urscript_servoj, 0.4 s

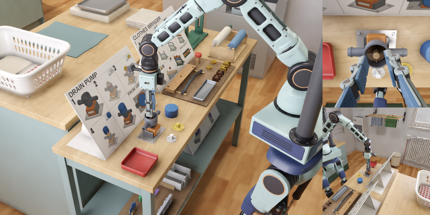R joints -30 40 6 94 -6 46 4, 472 300 130, 0 0 -100, 56 -83 0, 33. Torso joints 441. Camera -443 1108 1051, 58 -55 -60, -69 -73 0
servoj([-0.5215, 0.7041, 0.1055, 1.6377, -0.0971, 0.8039, 0.0709])
rq_move(195)
set_torso([0.441])

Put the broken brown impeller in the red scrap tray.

servoj([-0.5235, 0.7314, 0.1027, 1.6411, -0.1004, 0.7729, 0.0734])
rq_move(224)
